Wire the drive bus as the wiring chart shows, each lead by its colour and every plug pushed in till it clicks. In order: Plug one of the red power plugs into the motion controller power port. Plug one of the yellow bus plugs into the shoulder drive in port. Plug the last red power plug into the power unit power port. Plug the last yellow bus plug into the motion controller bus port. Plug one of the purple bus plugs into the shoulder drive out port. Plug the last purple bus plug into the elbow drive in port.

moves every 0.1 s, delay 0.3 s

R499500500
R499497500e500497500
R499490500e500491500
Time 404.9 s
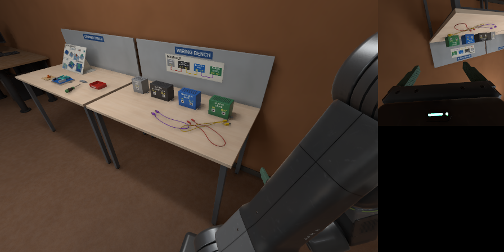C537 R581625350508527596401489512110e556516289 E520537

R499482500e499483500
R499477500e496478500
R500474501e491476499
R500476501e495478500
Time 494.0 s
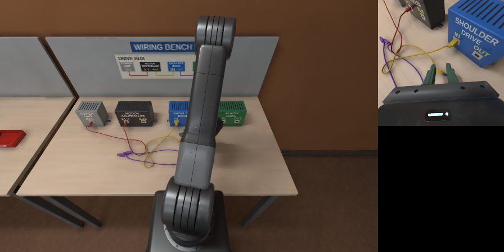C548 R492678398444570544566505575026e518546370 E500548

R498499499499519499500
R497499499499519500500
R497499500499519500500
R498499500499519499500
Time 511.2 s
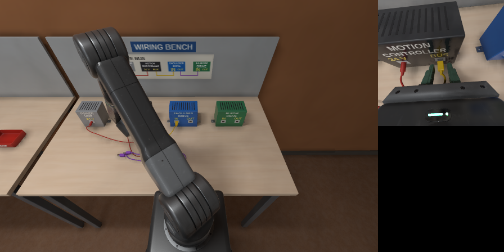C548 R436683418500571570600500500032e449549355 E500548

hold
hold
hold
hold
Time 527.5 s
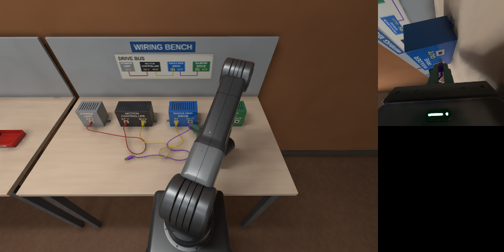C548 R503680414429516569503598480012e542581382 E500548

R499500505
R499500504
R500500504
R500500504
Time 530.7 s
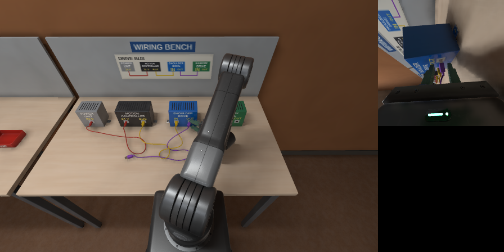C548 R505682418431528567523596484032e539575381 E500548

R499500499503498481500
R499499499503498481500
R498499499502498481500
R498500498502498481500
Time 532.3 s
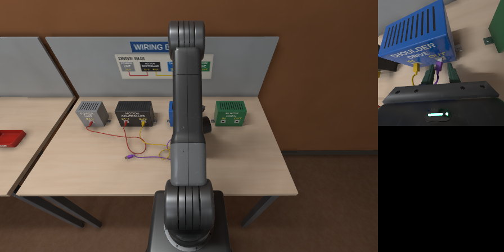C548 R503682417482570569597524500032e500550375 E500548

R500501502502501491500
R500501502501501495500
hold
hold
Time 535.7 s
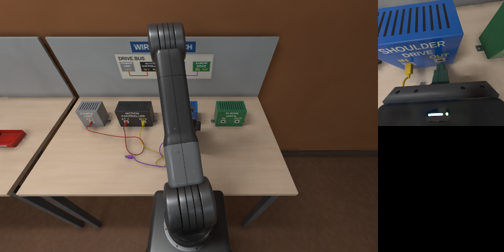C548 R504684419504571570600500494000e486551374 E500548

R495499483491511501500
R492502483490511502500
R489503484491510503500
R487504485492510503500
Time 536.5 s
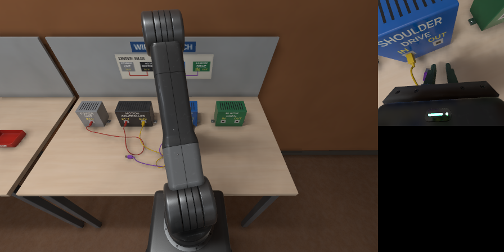C548 R497686407518585549594500466024e486542366 E500548

R488501500
R489500502499500501500
R490500503499500500500
R491500503
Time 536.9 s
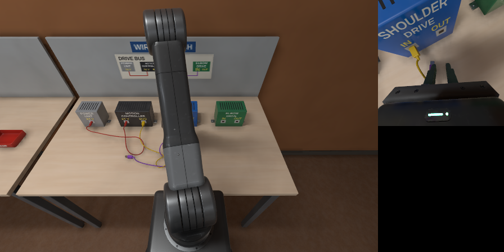C548 R491687405519588543591500459024e486541366 E500548

R493500503
R495500502
hold
hold
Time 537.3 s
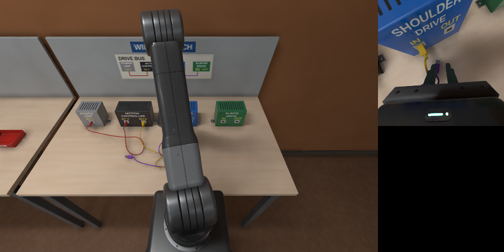C548 R488687407519589542591500459024e485542366 E500548

hold
hold
hold
hold
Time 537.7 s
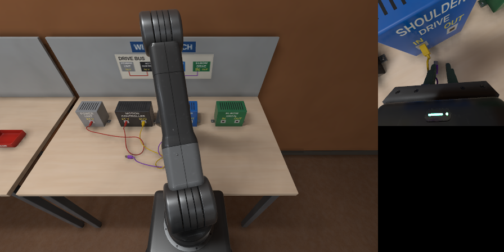C548 R487687407519589542591500459024e484542366 E500548

R502498498500500500505
R505495497
R507490495501501500500
R508486493502503500500
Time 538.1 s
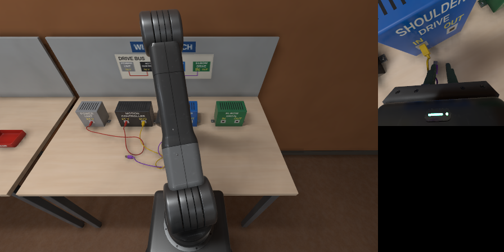C548 R487687407519589542591500459024e485542366 E500548

R505482491503506499500
R501481488504510498497
R493484486505512497500
R488488485505514496500
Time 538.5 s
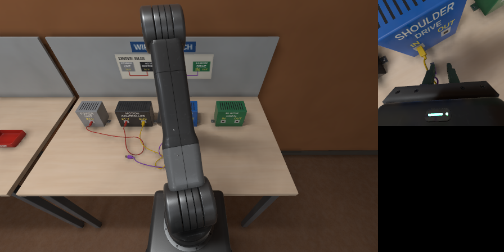C548 R490681404521588543589500455029e486537362 E500548

R483493485505515495500
R480497484505516495500
R479498484505515495500
R482498485505514496500
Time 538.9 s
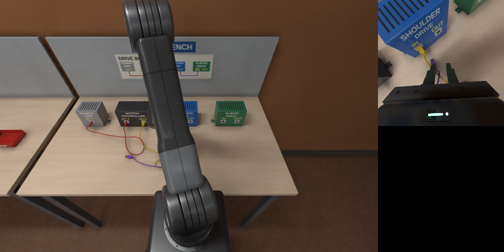C548 R485676398535583544578500438026e476535356 E500548

R487499488504510497500
R492499492502506498500
R496499496501503499500
hold
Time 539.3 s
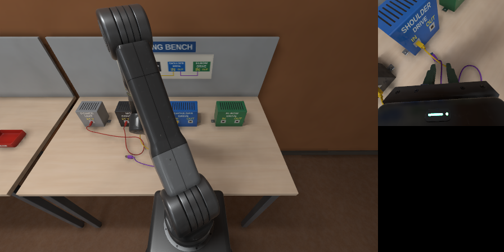C548 R477676392548577541564500424026e464538354 E500548

hold
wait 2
R501501499
R502504499
R503508500
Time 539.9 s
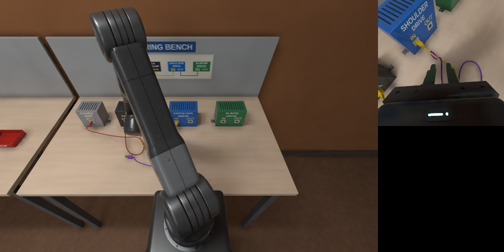C548 R476676392550576540562500422026e463538354 E500548

R503511501
R503512501500501500500
R503511500
R502509500
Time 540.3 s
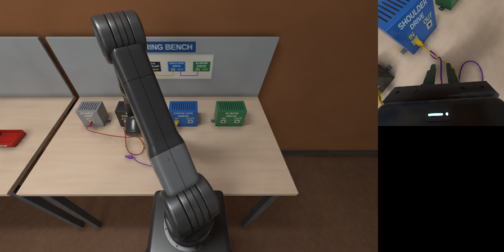C548 R477679392550576540562500422026e462541356 E500548

R501505500
R501502499
hold
hold
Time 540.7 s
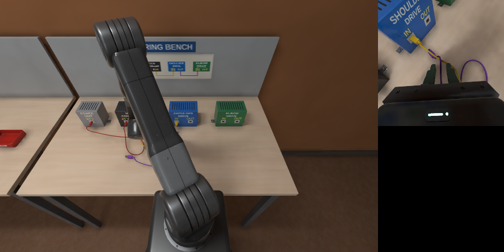C548 R477683392551576540562500421026e460545359 E500548

R501499499500500500474
hold
hold
hold
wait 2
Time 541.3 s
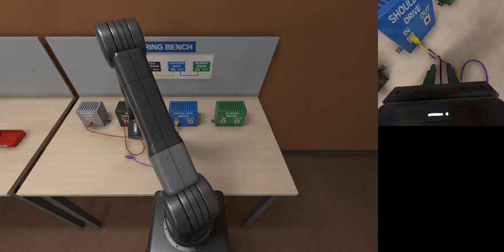C548 R478683392551576540562500421026e460545359 E500548

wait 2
R503499499
R506498499
R510497499
R514497499
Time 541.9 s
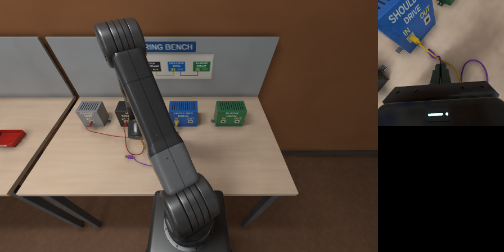C548 R478683392551576540562500421003e460545359 E500548

R520496499500499500500
R526496499
R531497498501499500500
R534498497501498499500
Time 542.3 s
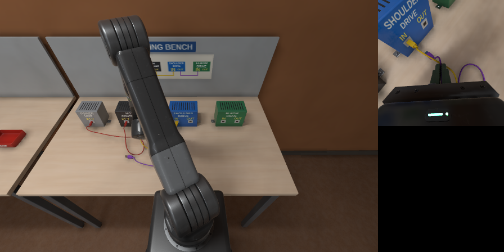C548 R484682392550577540562500422003e464544360 E500548

R536499497501497499500
R538499497501498498500
R538499497501498498500
R536500497501498499500
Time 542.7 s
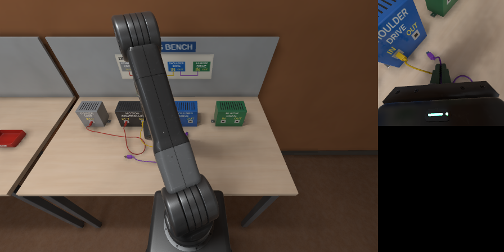C548 R498682392549576542565500424003e472542363 E500548

R535502497
R533503497501499499500
R531503497
R528503497
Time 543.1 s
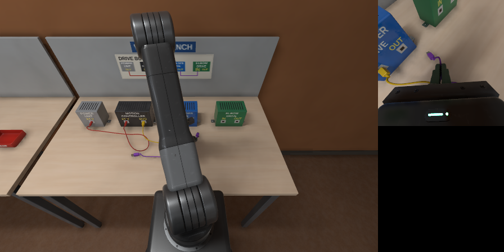C548 R514682391549575544567500425003e482543367 E500548

R525504497
R521503497500500500500
R515502498
R509501499
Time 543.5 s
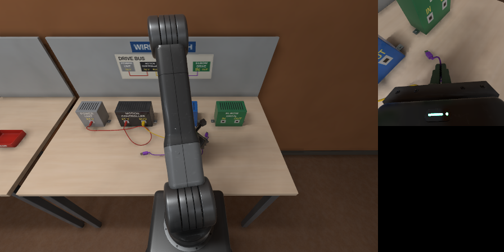C548 R526684390549574545567500426003e490546371 E500548

hold
hold
R500499499
hold
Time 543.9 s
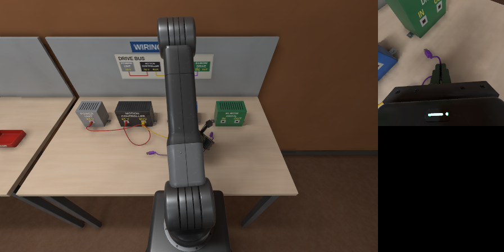C548 R530685390549575545567500426003e493547372 E500548

hold
R503500499
R506500498500501500500
R511501498500502499500
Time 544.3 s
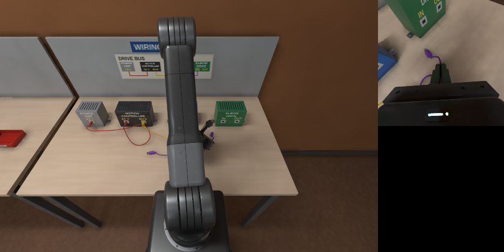C548 R530685390549574545567500426003e493547372 E500548

R516501498501502499500
R519501497501503500500
R520500496500503500500
R520500496500503499500
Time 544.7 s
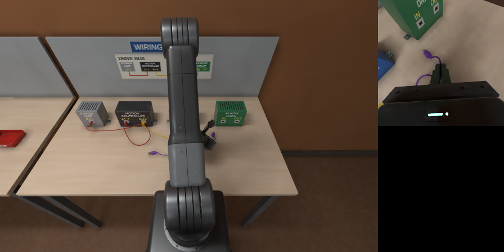C548 R534685390551574544566500425003e495548373 E500548

R519501497501503499500
R518501497501503499500
R517500497500503499500
R513500497500502499500
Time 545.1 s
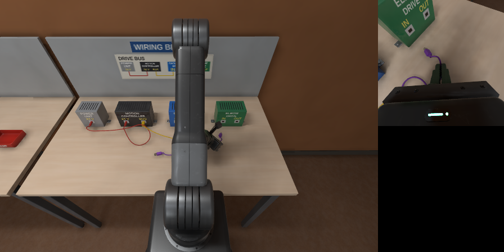C548 R543686388553574542562500422003e504549374 E500548

R508500498500501500527
hold
hold
hold
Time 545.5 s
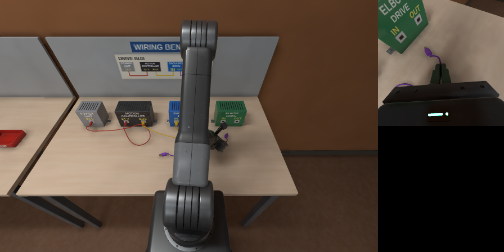C548 R549686387555573541560500420003e509550374 E500548

hold
hold
R500499499
R500497499500499500500
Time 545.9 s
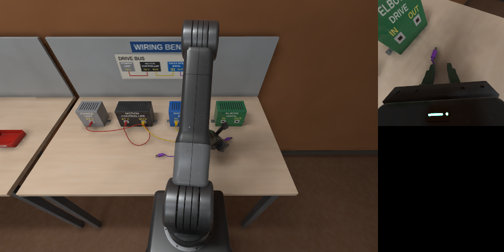C548 R549686388555573540560500420030e509550374 E500548

R500493499500497500500
R499487499500495500500
R499483500500493501500
R500481500500492501500
